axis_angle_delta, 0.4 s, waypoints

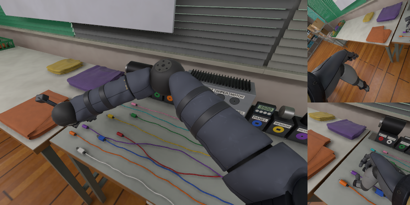R 658 38 863, 33 29 -90, 70 -71 3, 13, tips 17 27 107, 18 67 108, 6 43 74, -10 40 66, -21 39 59. L 389 478 1223, 0 0 -100, -100 0 0, 96, tips 15 12 123, 21 -106 124, 4 -106 125, -13 -107 122, -28 -104 102. Base. Head -28 38. Camera 127 -40 1305, 69 -37 -62, -47 -88 0

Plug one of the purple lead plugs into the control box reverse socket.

right position: 1.5 0.0 -5.0; rotation: 0.46 -0.23 -0.86 9.3; gripper: 1.4; thumb: 0.0 0.0 -0.1; index: 0.0 0.0 0.0; middle: 0.0 0.0 0.0; ring: 0.0 0.0 0.0; little: 0.1 0.0 0.0
left position: 0.0 0.0 0.0
base: 0.0 0.0 0.0
head: 0.1 0.0
